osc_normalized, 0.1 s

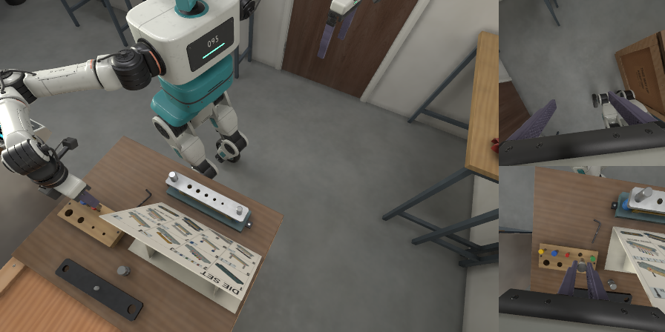R 163 -576 178, 0 0 -100, 98 22 0, 22. L 407 330 345, 0 0 -100, 0 -100 0, 128. Base. Camera 686 -488 910, -28 38 -88, 76 64 4

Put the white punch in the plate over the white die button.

[0.062, 0.110, -0.016, 0.000, 0.000, 0.000, 1.00, 0.000, 0.000, 0.000, 0.000, 0.000, 0.000, -1.00, 0.000, 0.000, 0.000]
